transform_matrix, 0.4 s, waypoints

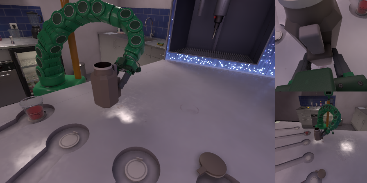R 444 537 1078, 61 -41 -68, -55 -83 0, 52. Camera 1024 631 1370, -87 1 -49, -1 100 4
matrix: 0.563 -0.554 0.613 0.444 -0.376 -0.832 -0.407 0.537 0.736 -0.002 -0.677 1.078; gripper: 0.052

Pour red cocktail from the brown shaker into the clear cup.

matrix: 0.541 -0.725 0.426 0.443 -0.572 -0.688 -0.446 0.445 0.617 -0.002 -0.787 1.098; gripper: 0.042
